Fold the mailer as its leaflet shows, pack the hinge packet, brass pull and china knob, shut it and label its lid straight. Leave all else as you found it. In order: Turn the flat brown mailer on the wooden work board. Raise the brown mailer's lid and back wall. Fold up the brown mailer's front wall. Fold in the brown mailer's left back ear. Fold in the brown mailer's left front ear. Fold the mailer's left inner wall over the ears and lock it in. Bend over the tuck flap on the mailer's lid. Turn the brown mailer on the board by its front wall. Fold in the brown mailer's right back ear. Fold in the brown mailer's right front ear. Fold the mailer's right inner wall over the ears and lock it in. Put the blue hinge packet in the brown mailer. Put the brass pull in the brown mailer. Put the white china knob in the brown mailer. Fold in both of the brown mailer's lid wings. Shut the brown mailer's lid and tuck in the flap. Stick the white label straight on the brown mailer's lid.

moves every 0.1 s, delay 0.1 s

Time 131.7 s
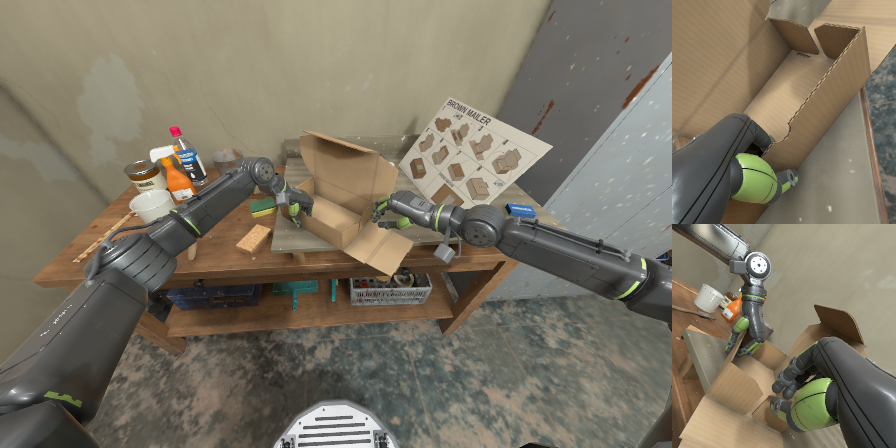C544 R530596350454581537437441551003t515538624i521556626m504557625r487557622l473559609e624566271 L476617372492600495417490446000t517459624i517447624m504451623r488454619l472449609e420573299 E498544

hold
hold
Re499509498
Re497518497
Re496521496
Re495522496
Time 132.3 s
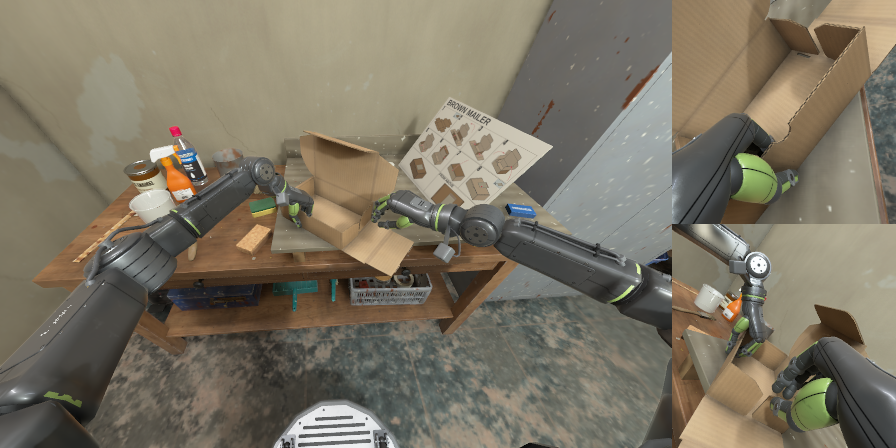C544 R530596350454581537437441551003t515538624i521556626m504557625r487557622l473559609e623572270 L476617372492600495417490446000t517459624i517447624m504451623r488454619l472449609e420573299 E498544

Re494523496
Re493524496
Re491525496
Re489526496
Re487527496
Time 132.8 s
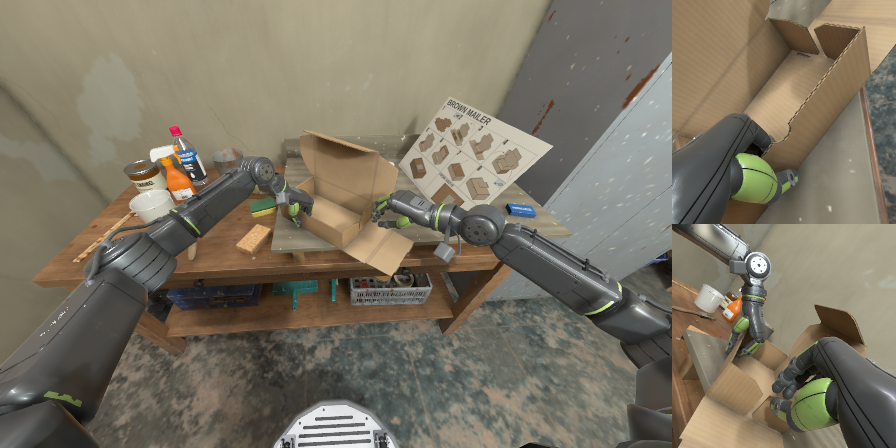C544 R530596350454581537438441551003t515538624i521556626m504557625r487557622l473559609e619585268 L476617372492600495417490446000t517459624i517447624m504451623r488454619l472449609e420573299 E498544

R498500501e484528497
R498500501500500499500e481529497
Re479529497
Re476529498
Re480522498
